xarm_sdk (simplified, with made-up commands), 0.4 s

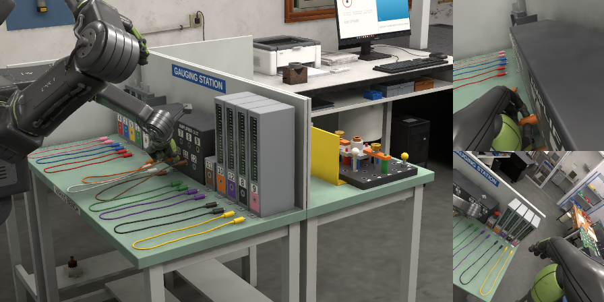R 299 -167 441, 0 0 -100, 100 0 0, 96, tips 15 -12 123, 21 106 124, 4 106 125, -13 107 122, -28 104 102. L 629 216 35, 46 4 -89, 5 -100 -2, 1, tips 15 -36 105, 18 -58 108, 7 -45 63, -11 -43 56, -22 -42 51. Base. Camera -267 -1538 710, 50 81 -31, 85 -53 -3
right.set_servo_cartesian([299.3, -167.0, 440.8, 179.9, 0.0, 90.0])
right.set_gripper_position(850)
right.move_thumb(15.0, -12.0, 123.1)
right.move_index(21.1, 105.6, 124.2)
right.move_middle(4.0, 106.3, 125.3)
right.move_ring(-12.5, 106.7, 121.6)
right.move_little(-28.1, 104.4, 102.2)
left.set_servo_cartesian([629.1, 215.5, 35.1, -178.5, -27.4, 2.0])
left.set_gripper_position(6)
left.move_thumb(15.0, -36.0, 105.1)
left.move_index(18.3, -58.4, 107.7)
left.move_middle(6.6, -45.1, 62.6)
left.move_ring(-10.6, -42.8, 55.7)
left.move_little(-22.0, -41.7, 50.9)
base.move(0.0, 0.0, 0.0)

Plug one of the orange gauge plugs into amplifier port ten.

right.set_servo_cartesian([302.7, -167.4, 439.9, 180.0, 0.0, 90.0])
left.set_servo_cartesian([621.9, 216.0, 40.9, -178.4, -27.2, 2.1])
left.set_gripper_position(57)
left.move_thumb(15.3, -31.6, 106.3)
left.move_index(18.2, -61.7, 107.8)
left.move_middle(6.6, -44.3, 62.9)
left.move_ring(-10.8, -43.1, 55.3)
left.move_little(-21.4, -41.0, 51.0)
base.move(0.4, 0.0, -0.1)
